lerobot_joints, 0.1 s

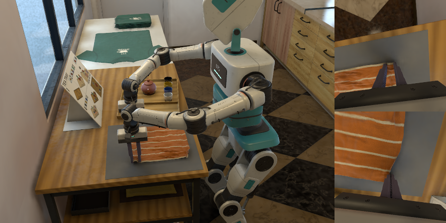R joints 82 21 -92 69 -96 83 -34, 555 -120 836, 1 0 -100, 99 -12 1, 2. L joints 82 17 -90 59 -94 84 -56, 577 130 835, -2 0 -100, 99 -13 -2, 23. Torso joints 349. Base. Camera 663 1369 1872, -16 -83 -53, -98 21 -3
{"right_j1.pos": 82.1, "right_j2.pos": 20.8, "right_j3.pos": -91.9, "right_j4.pos": 69.4, "right_j5.pos": -95.5, "right_j6.pos": 82.8, "right_j7.pos": -33.9, "right_grip.pos": 2, "left_j1.pos": 81.6, "left_j2.pos": 17.2, "left_j3.pos": -90.5, "left_j4.pos": 58.8, "left_j5.pos": -94.4, "left_j6.pos": 84.4, "left_j7.pos": -55.9, "left_grip.pos": 18, "t1.pos": 349.4, "forward.pos": 0.0, "left.pos": 0.0, "turn_left.pos": 0.0}

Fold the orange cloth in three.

{"right_j1.pos": 81.9, "right_j2.pos": 20.6, "right_j3.pos": -91.9, "right_j4.pos": 69.1, "right_j5.pos": -95.4, "right_j6.pos": 82.9, "right_j7.pos": -34.2, "right_grip.pos": 2, "left_j1.pos": 81.4, "left_j2.pos": 17.0, "left_j3.pos": -90.5, "left_j4.pos": 58.3, "left_j5.pos": -94.4, "left_j6.pos": 84.2, "left_j7.pos": -55.6, "left_grip.pos": 13, "t1.pos": 349.0, "forward.pos": 0.0, "left.pos": 0.0, "turn_left.pos": 0.0}
